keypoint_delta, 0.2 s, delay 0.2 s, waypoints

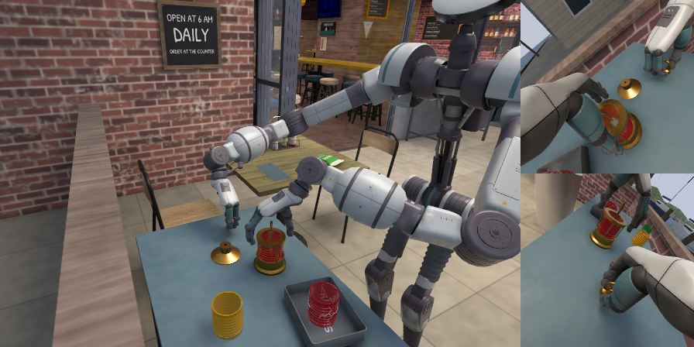R -105 651 1001, 0 100 -2, 34 -2 -94, 18, tips 21 38 153, 33 75 155, 9 77 154. L 44 573 812, -1 100 2, 96 0 27, 109, tips 22 6 153, 34 -123 155, 9 -122 154. Camera 694, 1 41 91, 100 -2 0

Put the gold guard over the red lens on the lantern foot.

R500500499504499488494500516t501512497i499493498m500494498 L501481499477501495523501507t500486500i500512500m500513500
